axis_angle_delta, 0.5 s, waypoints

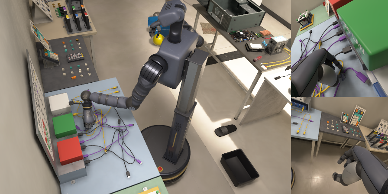R 367 -398 294, -9 18 -98, 90 43 0, 16, tips 15 25 125, 15 69 126, 7 43 74, -10 40 66, -22 39 60. L 413 459 30, 15 17 -97, 82 -57 2, 5, tips 15 -32 124, 16 -61 125, 6 -44 74, -10 -40 66, -22 -39 60. Base. Camera -358 1142 1423, 30 -60 -74, -87 -49 5

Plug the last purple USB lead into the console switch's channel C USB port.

right position: 0.0 0.0 0.0; gripper: 1.5; thumb: 0.0 0.1 0.0; index: 0.0 0.0 0.0; middle: 0.0 0.0 0.0; ring: 0.0 0.0 0.0; little: 0.0 0.0 -0.1
left position: 1.0 2.0 -0.3; rotation: 0.24 -0.07 -0.97 23.0; gripper: 0.5; thumb: 0.0 0.0 0.0; index: 0.0 0.0 0.0; middle: 0.0 0.0 0.0; ring: 0.0 0.0 0.0; little: 0.0 0.0 0.0
base: 0.0 0.0 0.0
